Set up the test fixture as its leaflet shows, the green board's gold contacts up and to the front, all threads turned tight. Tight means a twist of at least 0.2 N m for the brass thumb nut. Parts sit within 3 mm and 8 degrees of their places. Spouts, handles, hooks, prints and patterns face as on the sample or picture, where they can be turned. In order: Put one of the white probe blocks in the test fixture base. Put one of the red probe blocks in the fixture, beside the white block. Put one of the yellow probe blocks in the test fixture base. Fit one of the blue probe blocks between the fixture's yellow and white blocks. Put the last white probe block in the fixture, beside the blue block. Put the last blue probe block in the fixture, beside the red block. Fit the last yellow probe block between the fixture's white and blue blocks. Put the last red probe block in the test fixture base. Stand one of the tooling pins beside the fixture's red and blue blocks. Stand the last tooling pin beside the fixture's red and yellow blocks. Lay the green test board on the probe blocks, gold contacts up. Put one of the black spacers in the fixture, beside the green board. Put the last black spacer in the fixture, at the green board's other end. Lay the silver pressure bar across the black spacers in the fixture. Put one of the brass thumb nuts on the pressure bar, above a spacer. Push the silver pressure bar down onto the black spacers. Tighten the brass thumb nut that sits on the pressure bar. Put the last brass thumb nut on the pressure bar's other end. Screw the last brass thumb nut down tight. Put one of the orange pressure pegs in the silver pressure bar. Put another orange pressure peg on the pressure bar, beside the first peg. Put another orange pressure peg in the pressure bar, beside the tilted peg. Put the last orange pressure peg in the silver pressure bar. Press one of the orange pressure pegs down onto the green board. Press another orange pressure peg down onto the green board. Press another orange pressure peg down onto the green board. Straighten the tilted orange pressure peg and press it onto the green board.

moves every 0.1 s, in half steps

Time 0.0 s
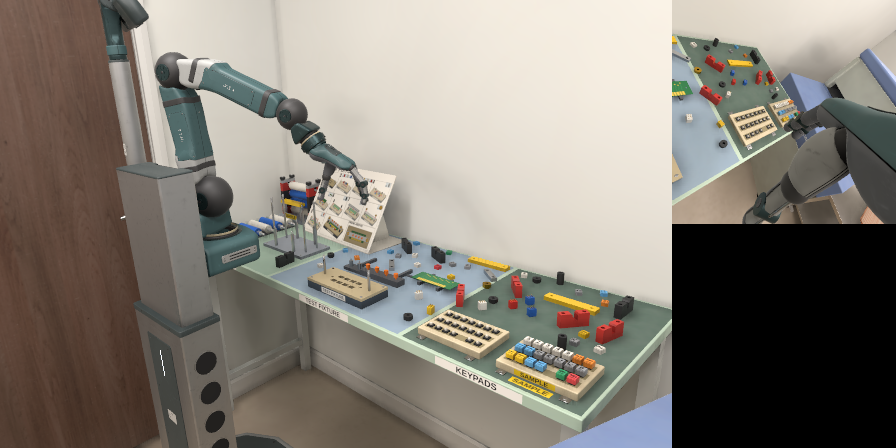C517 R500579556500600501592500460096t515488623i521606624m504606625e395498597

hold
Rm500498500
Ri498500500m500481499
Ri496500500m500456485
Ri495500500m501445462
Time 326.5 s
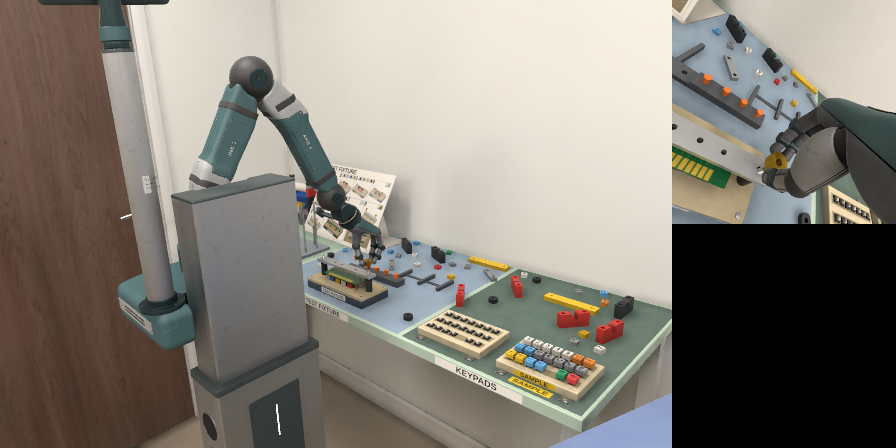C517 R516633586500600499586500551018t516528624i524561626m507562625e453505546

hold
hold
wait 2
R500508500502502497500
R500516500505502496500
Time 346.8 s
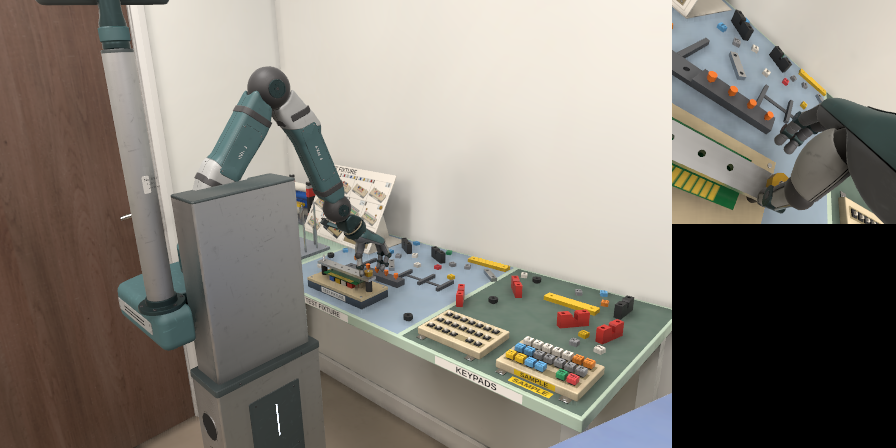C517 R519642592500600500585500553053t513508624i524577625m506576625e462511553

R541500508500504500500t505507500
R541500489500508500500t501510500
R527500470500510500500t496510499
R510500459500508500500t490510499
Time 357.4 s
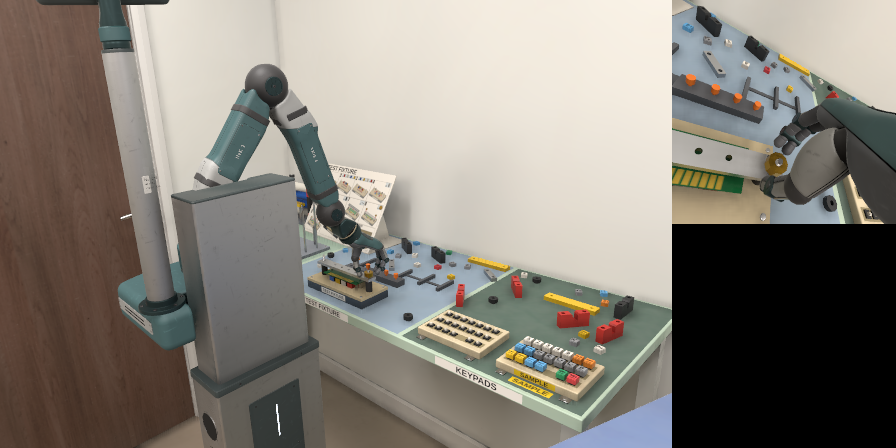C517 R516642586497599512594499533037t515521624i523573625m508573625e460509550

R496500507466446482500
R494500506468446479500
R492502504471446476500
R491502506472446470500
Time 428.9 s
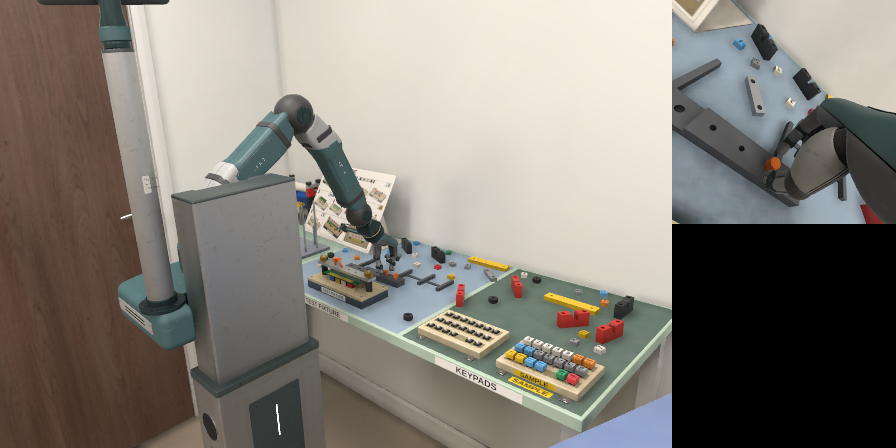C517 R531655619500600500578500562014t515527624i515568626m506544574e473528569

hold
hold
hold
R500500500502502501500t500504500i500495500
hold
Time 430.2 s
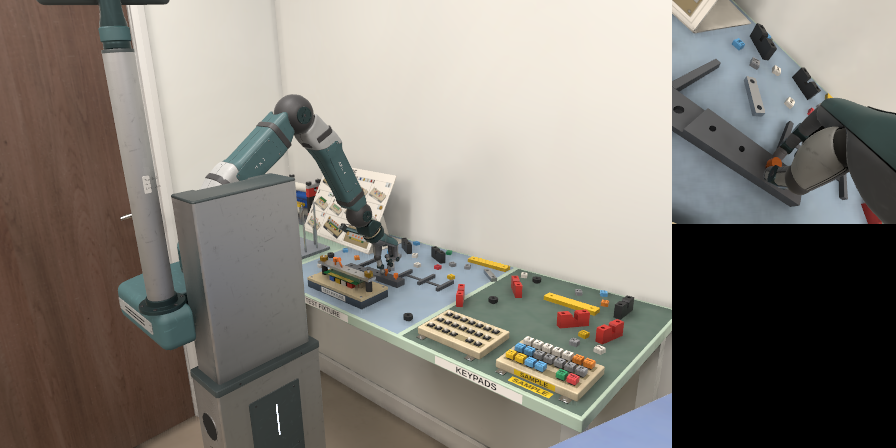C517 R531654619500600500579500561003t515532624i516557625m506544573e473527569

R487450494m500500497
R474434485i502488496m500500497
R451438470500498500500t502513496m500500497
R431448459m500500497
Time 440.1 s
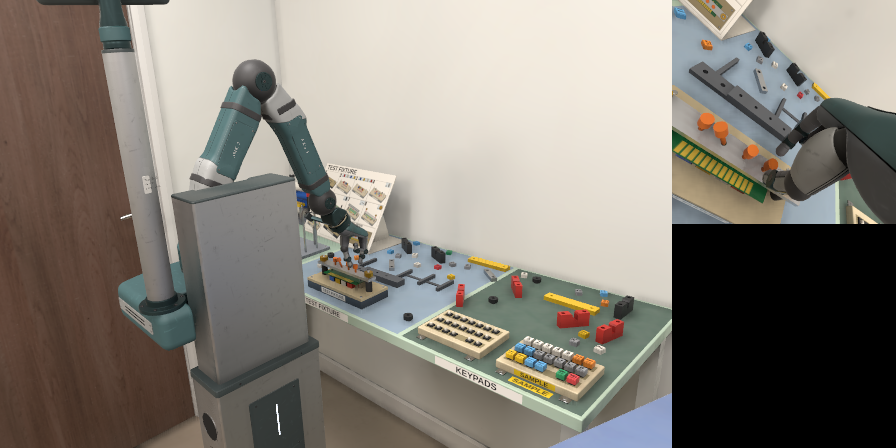C517 R507637596499600499581501559013t515527624i516565625m507544567e453506552

R500468500t500499501m500499507
R500480500
Rm499500505
hold
hold
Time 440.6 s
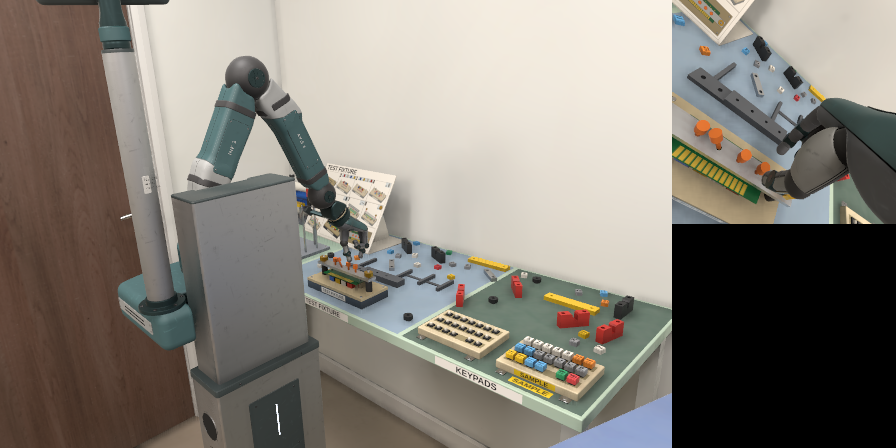C517 R507633596499600499581501559013t515526625i516567625m506543573e450504550

Rt504502500i499504501m500500502
Rt528515497i499522501m500502517
Rt547533485i500550491m498526544
Rt545550468i506560479m496578545
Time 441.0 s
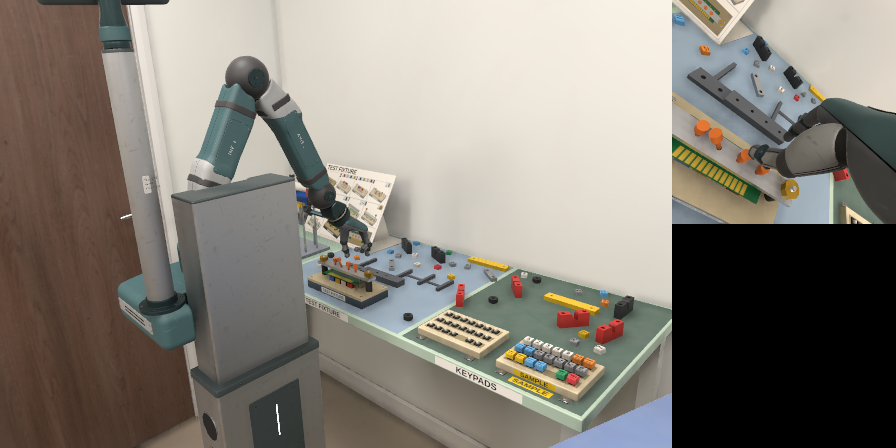C517 R507633596499600499581501559017t554547618i515604623m504555608e450504550

Rt520558457i509548475m499606508
Rt495547464i509526482m501581483
Rt486527479i507511490
Rt490508495i502501500m501507493
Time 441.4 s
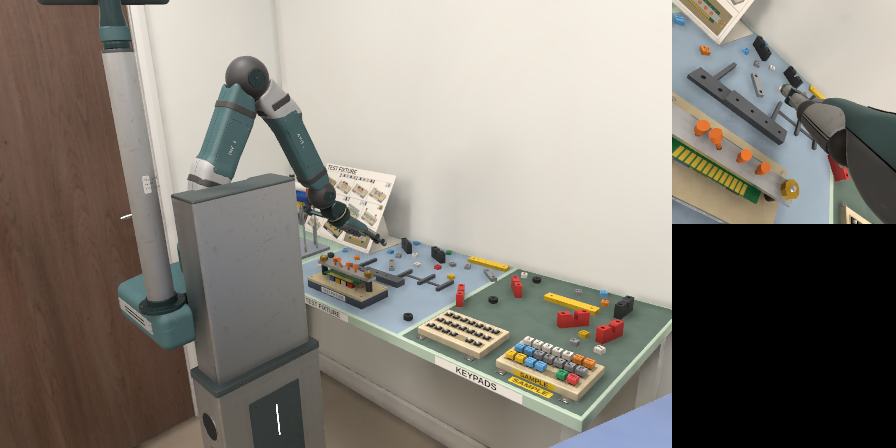C517 R507633596499600499581501559029t560602576i526641600m504651605e450504550

Rt497494505i495478517m499481513
Rt495479512i491445528m499428518
Rt484465511i493420521m501400485
Rt471456501i497434507m503421456
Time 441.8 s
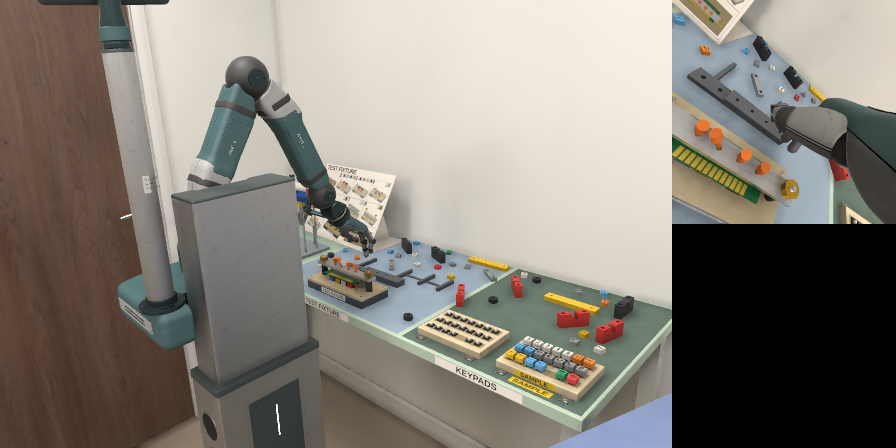C517 R507633596499600499581501559000t551583587i517589628m504578621e450504550

Rt471462494i500462498m502465455
Rt482477494i501489498m501493478
Ri500497499m500499492
hold
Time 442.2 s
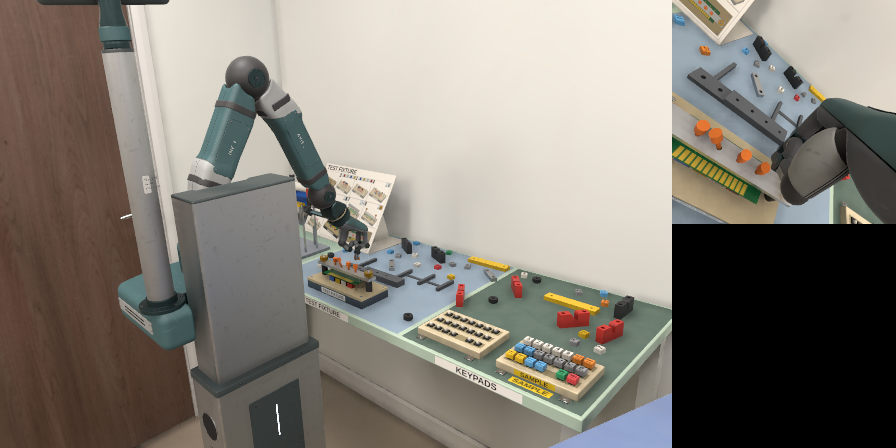C517 R507633596499600499581501559000t524546582i517552626m506543575e450504550

R501500498t497498498i500495498
R501500496
R501508496500502500500i501496499
R499520497i501497499
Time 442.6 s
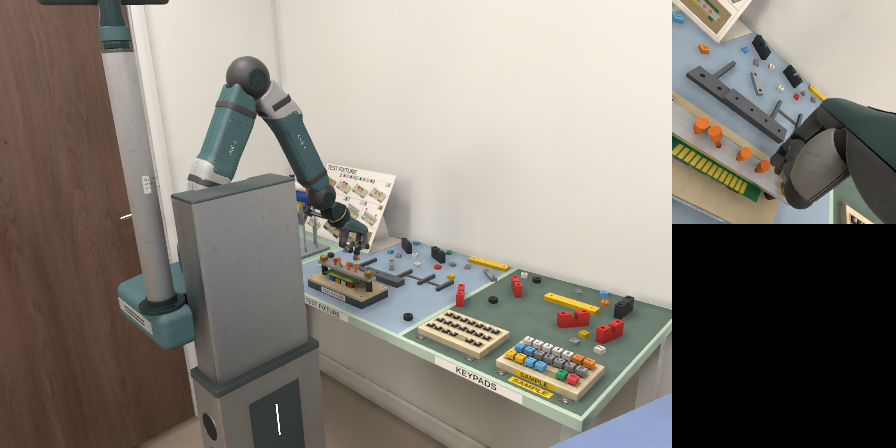C517 R507634595499600500581501559000t521545580i517548624m506543574e451505550

R500528500i500498500
R500526500i500501500
R499522497i500501500
R498524496i500501500
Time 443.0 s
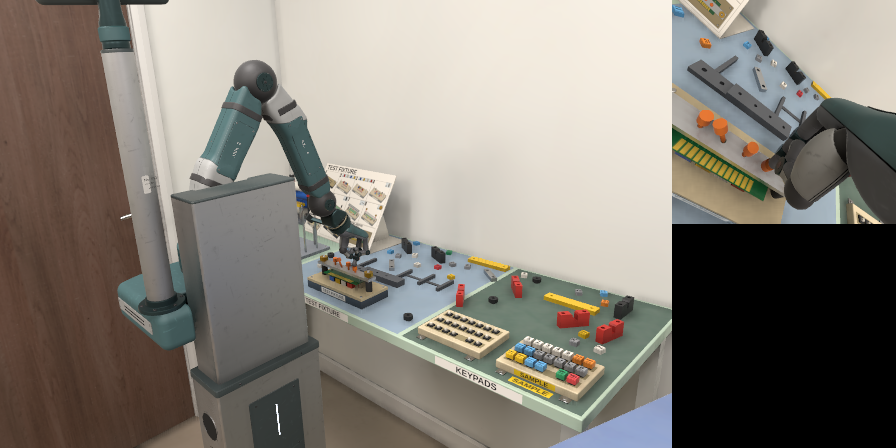C517 R507639595500600500581500559000t521545580i518543622m506543574e454507552

R499526497500500500500i499502501
R499526497
R499522497
Ri498509504
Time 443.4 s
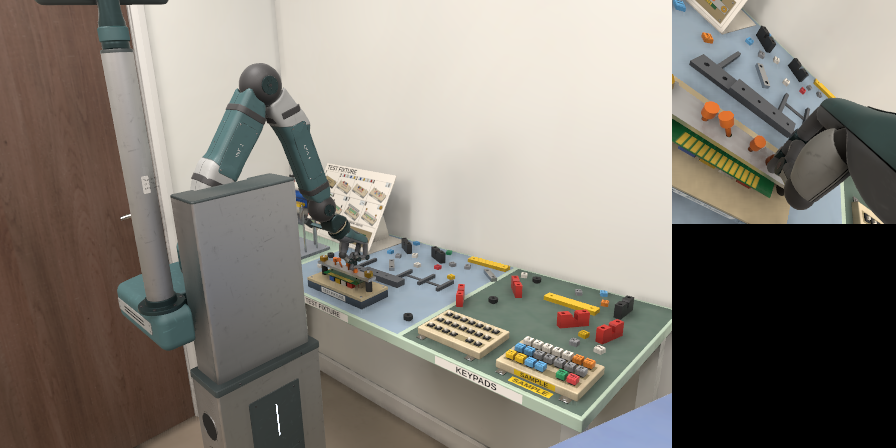C517 R506642595499600500581501558000t521544580i519537620m506543574e457509554

R503502499i498512505
R504480501i497513505
R503462502i497514506
R498448506500498500500i498512505
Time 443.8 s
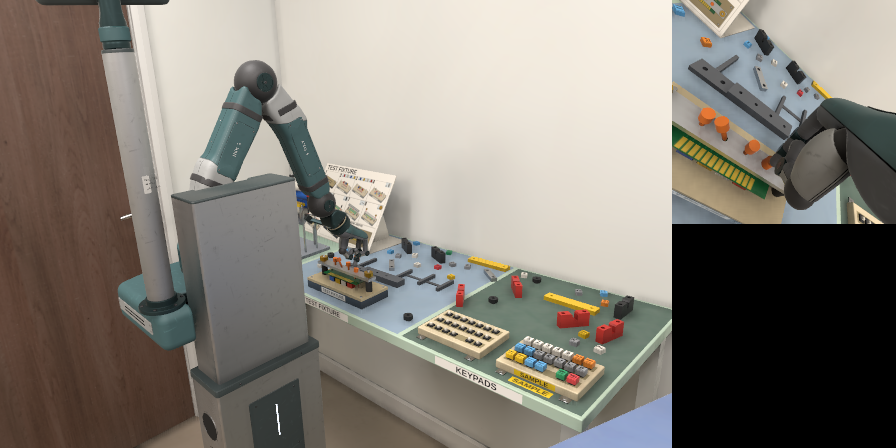C517 R507637595500600500581500559000t521544580i517550625m506543574e454507552

R488456518500494500500i499503501
R473478533500488500500i500498499
R472504534500488500500i501497499
R484522521i500497499
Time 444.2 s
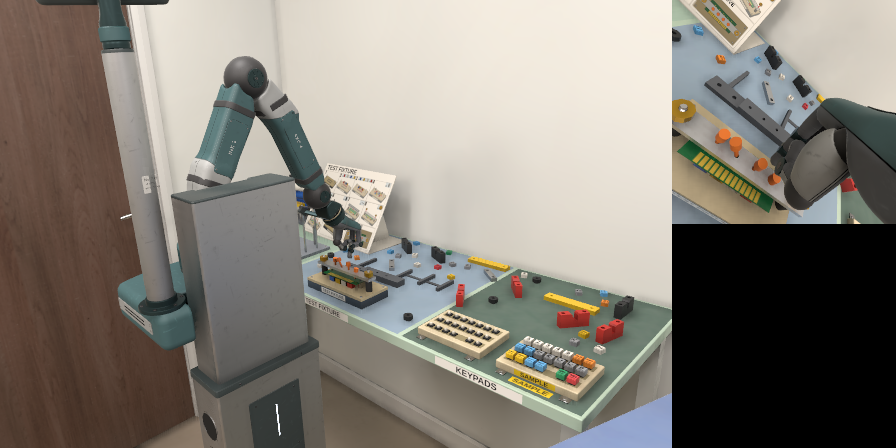C517 R502634601500600499577500564000t521544580i517549625m506543574e449504551

R494530506i500499500
R500526500i500499500
R498522499i500498500
R498524496i500501500
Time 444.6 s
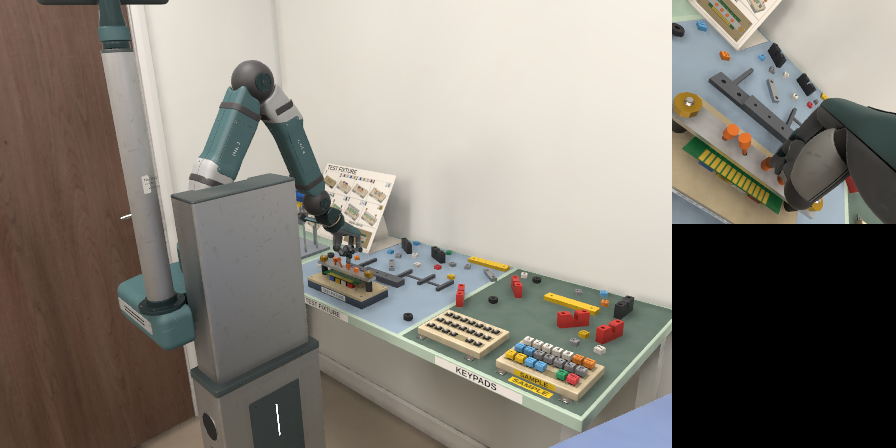C517 R502639601500600500577500564000t521544580i518545623m506543574e452507555

R498526496
R499528497i499504502
R499524497
Ri498508503
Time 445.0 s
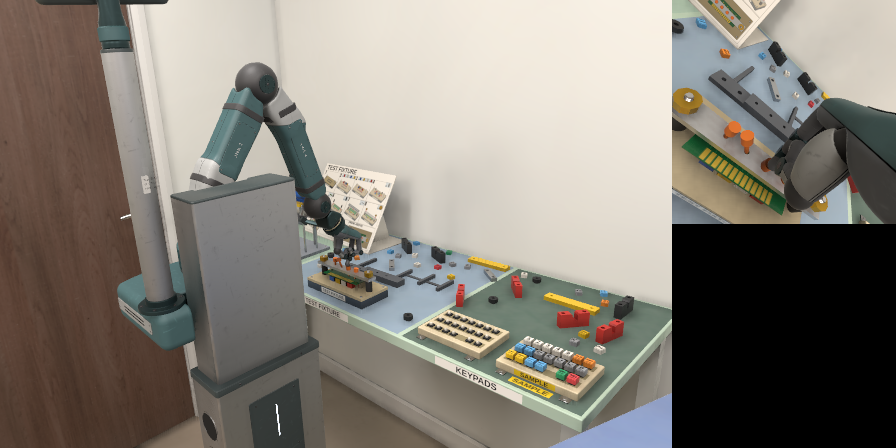C517 R503640601501600501577499564000t521544580i519541621m506543574e454508556

R496514495i498510504
R496498495i498511504
R494478498i498511504
R498458503i499509502
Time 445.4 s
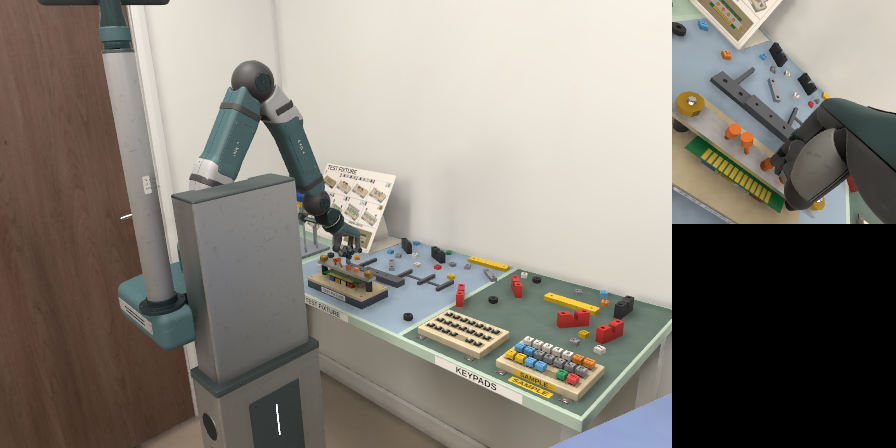C517 R502637601500600500577501564000t521544580i517548625m506543574e452507554

R488456514500494500500i500502501
R473476533500488500500i500499500
R472500534500488500500
R485514519
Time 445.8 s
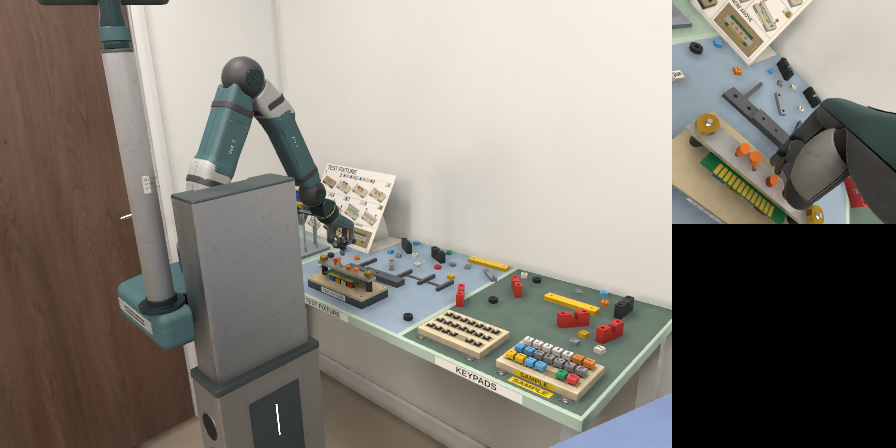C517 R497634606500600500572500569000t521544580i517548624m506543574e447504553

R495518504
R497520501
R499522502
R500524500
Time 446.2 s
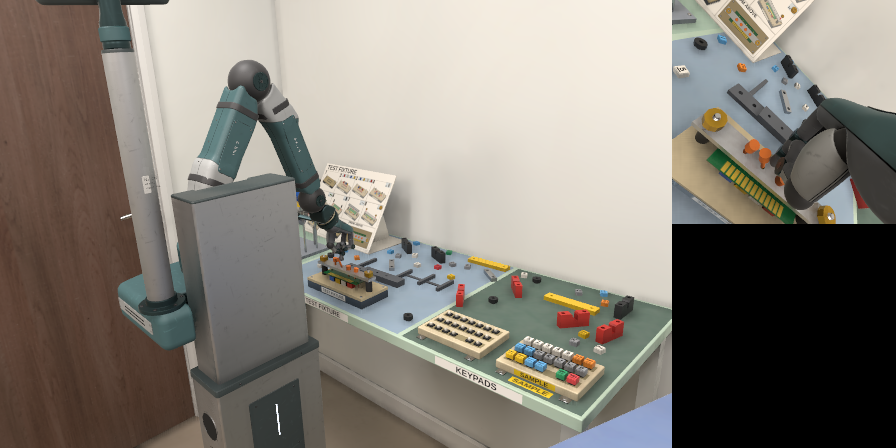C517 R497638606500600500572500569000t521544580i517547624m506543574e450506556

R501522498
R499522497
R500520500
R500522500
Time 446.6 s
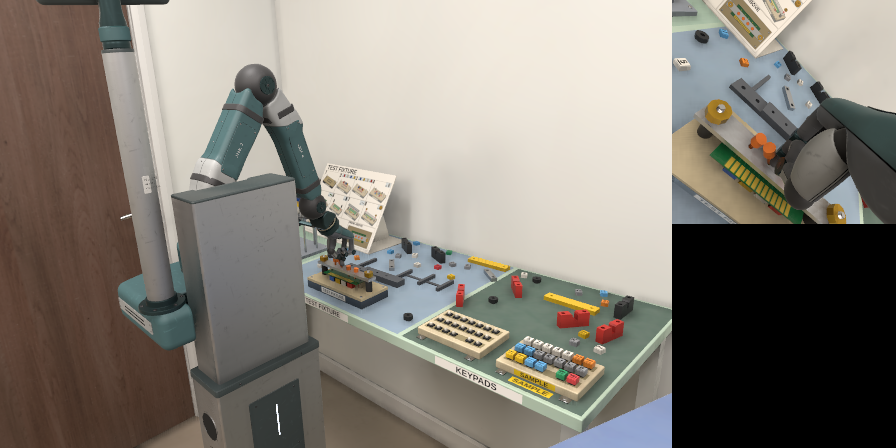C517 R497642606500600500572500569000t521544580i517547624m506543574e453509559

R500518500
R497514501i500503501
R494502501
R496488499
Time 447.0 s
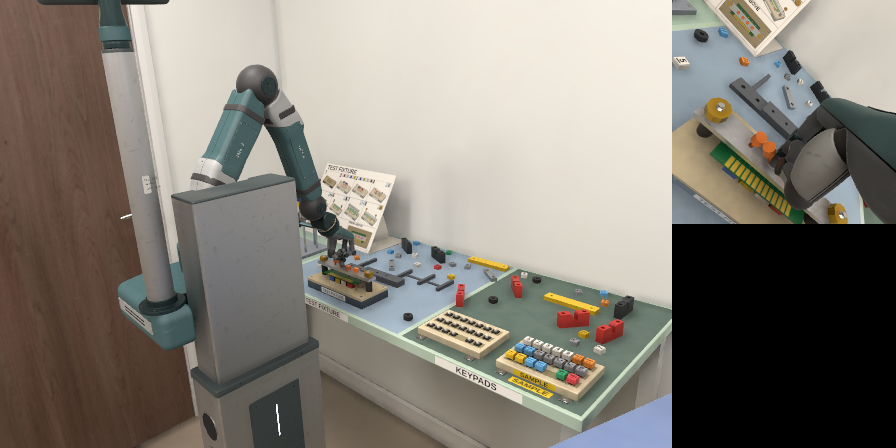C517 R498643606500600500572500569000t521544580i518546624m506543574e454509559

R497482501i499504501
hold
Ri499501500
hold
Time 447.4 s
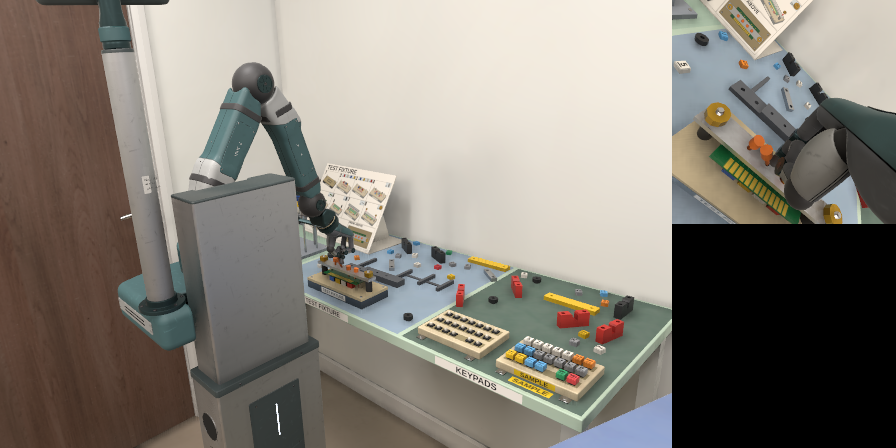C517 R497641606500600500572500569000t521544580i517547624m506543574e452508558

Ri500502501
R499484502i500502501
R498458503
R490452515500496500500
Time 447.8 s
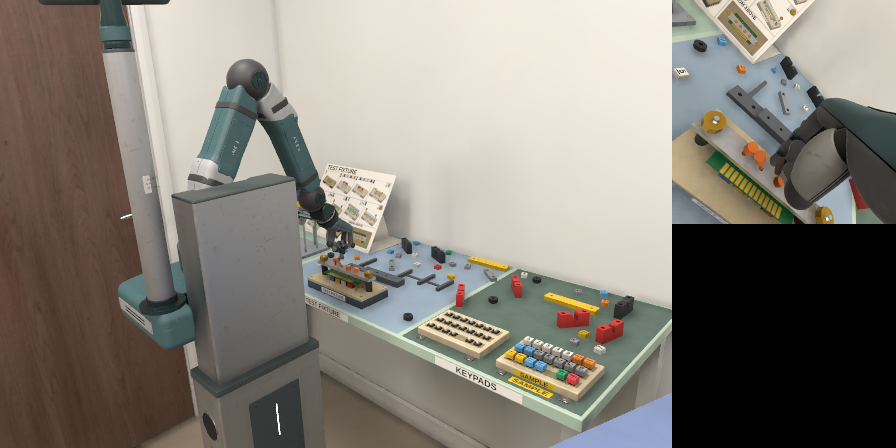C517 R497635607500600500572500569000t521544580i517548625m506543574e449506555

R473474533500488500500
R473502537500488500500i500499500
R485524523
R496530507
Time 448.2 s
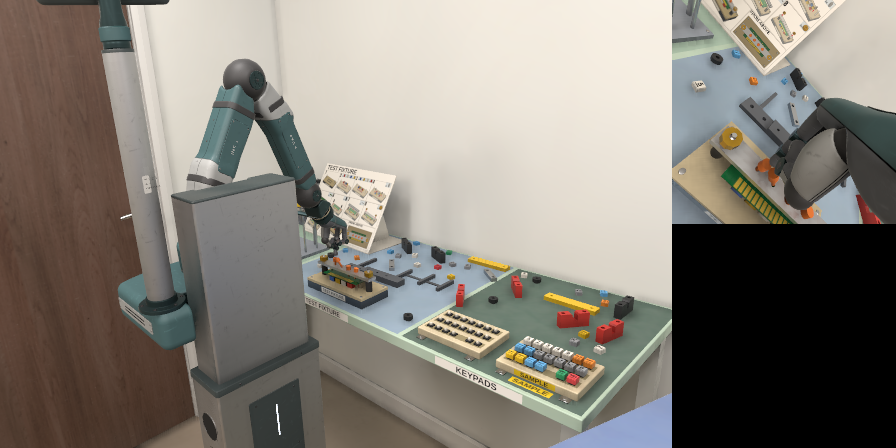C517 R493636612500600500568501574000t521544580i518547624m506543574e447506557

R498526499
R498520499
R495524497i499502501
R497526498
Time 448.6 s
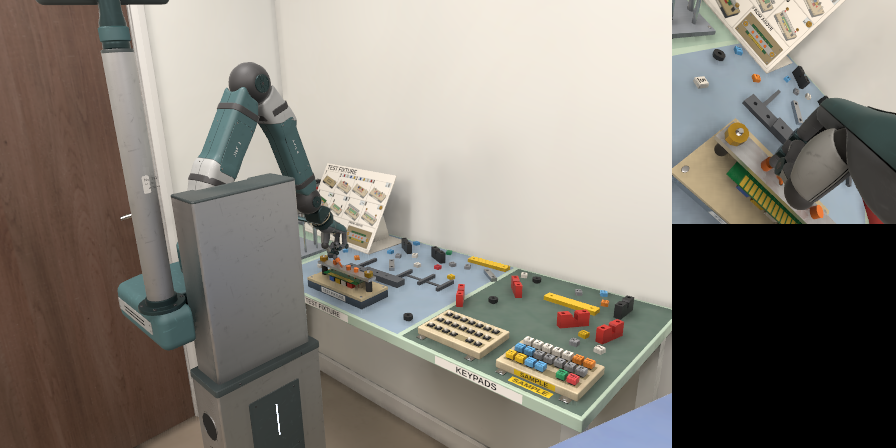C517 R492640612500600500568500574000t521544580i517547624m506543574e450508560

R498528496i499502501
R498526496
Ri499505502
R496524495i499504502
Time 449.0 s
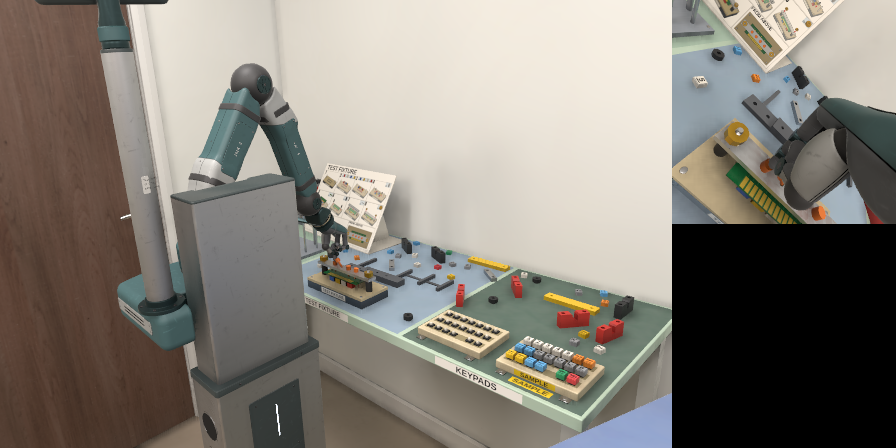C517 R493640613500600501568499574000t521544580i518544623m506543574e451508561

Ri499505502
Ri499507502
R494516494
R494498494i498509503
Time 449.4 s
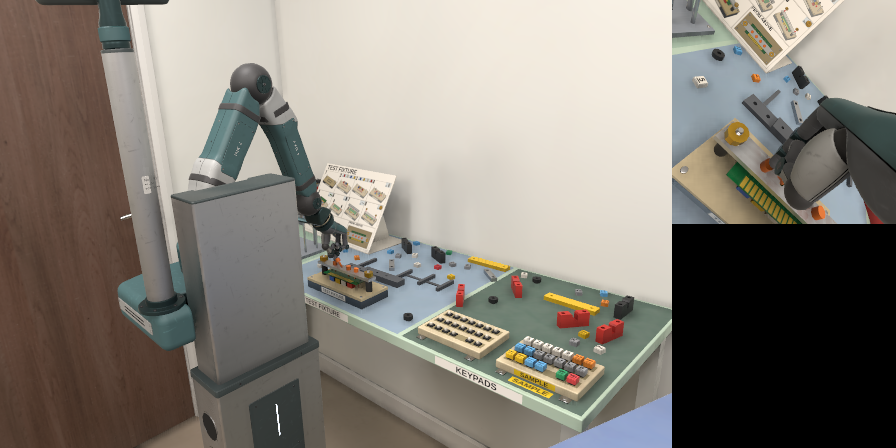C517 R493640612500600501568499574000t521544580i517546624m506543574e450508560

R502472489i498509503
R518440481498506499500i499508502
R533426462500512500500i500501500
R547438444500518500500i501495499
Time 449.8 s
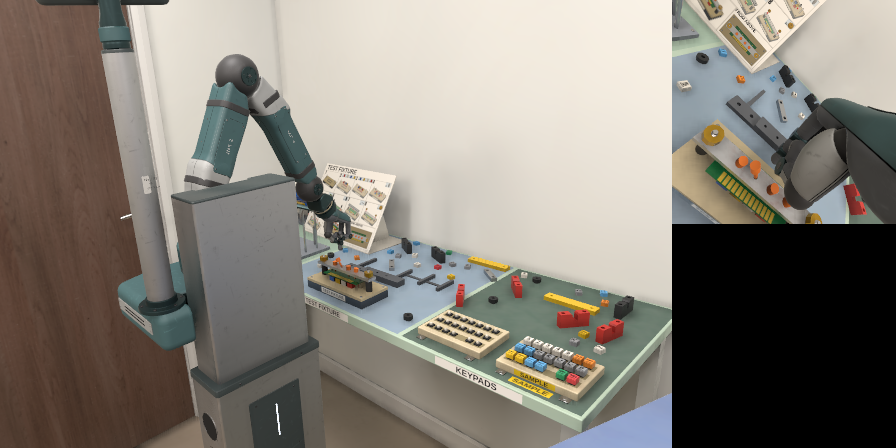C517 R497628607500600500572500569000t521544580i517551625m506543574e444503552

R551458445499520502500
R542474456499516502500
R526486472500508500500i500499500
R512494486
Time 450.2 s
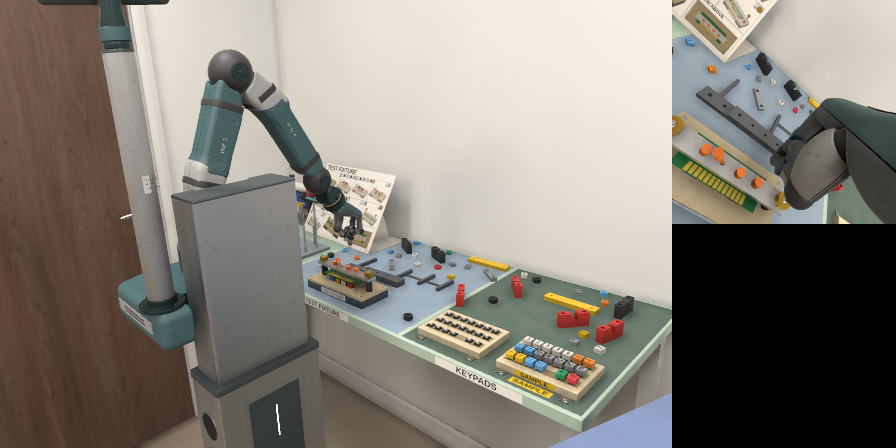C517 R504623599500600500578500562000t521544580i517548625m506543574e442501545

hold
R501500498500500500500
R501500498
hold
hold
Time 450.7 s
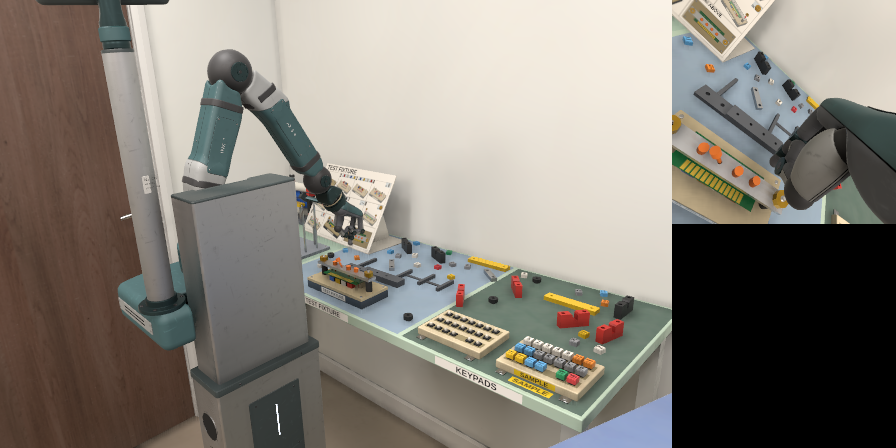C517 R504623599500600500578500562000t521544580i517547624m506543574e442501545

Rt500500508i499510503m500500504
Rt498492529i499528505m500502521
Rt496468542i499545502m498522542
Rt495450533i503546497m498555544
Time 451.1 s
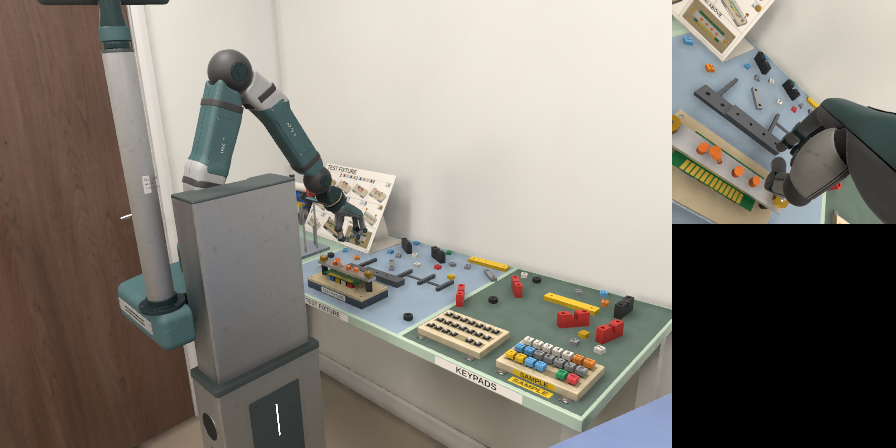C517 R504623599500600500578500562025t518527617i516581629m504554608e442501545

Rt496453514i505532495m499553527
Rt498473501m501539508
Rt500488498m500518500
Rt500495499i501506498
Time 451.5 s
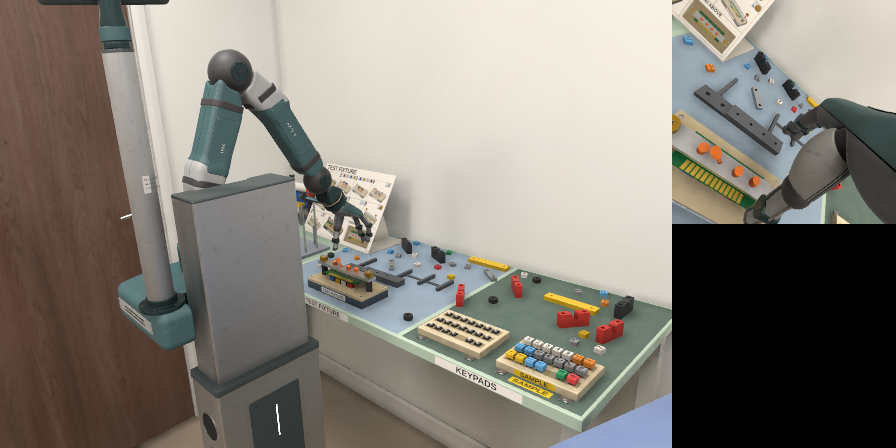C517 R504623599500600500578500562096t515491623i521601626m504603626e442501545

hold
Rm500501500
hold
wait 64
Rt510507502i501506498m500502500
